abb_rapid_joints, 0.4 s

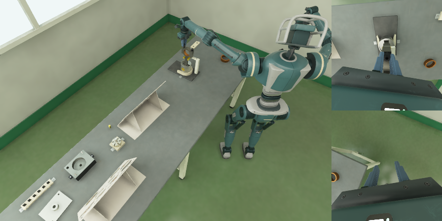R joints 88 44 -66 66 -108 90 19, 636 -350 329, 37 1 -93, 0 -100 -1, 44. L joints -49 125 16 45 -47 83 9, 455 630 290, -1 -1 -100, 60 -80 1, 17. Torso joints 445. Base. Camera -1045 747 1409, 59 2 -81, 2 -100 -1
T_ROB_R: MoveAbsJ [88.2,43.8,-65.7,66.2,-107.8,89.5,18.8], vmax, fine, tool0;
T_ROB_R: g_MoveTo 43.9;
T_ROB_L: MoveAbsJ [-48.7,125.1,15.8,45.1,-46.5,82.6,9.0], vmax, fine, tool0;
T_ROB_L: g_MoveTo 16.7;
Set_torso [444.9];
Set_base [0.0,0.0,0.0];

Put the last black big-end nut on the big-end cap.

T_ROB_R: MoveAbsJ [88.2,43.7,-65.7,66.0,-107.9,89.6,18.8], vmax, fine, tool0;
T_ROB_L: MoveAbsJ [-49.7,123.2,20.5,45.8,-50.6,83.4,-36.6], vmax, fine, tool0;
T_ROB_L: g_MoveTo 12.1;
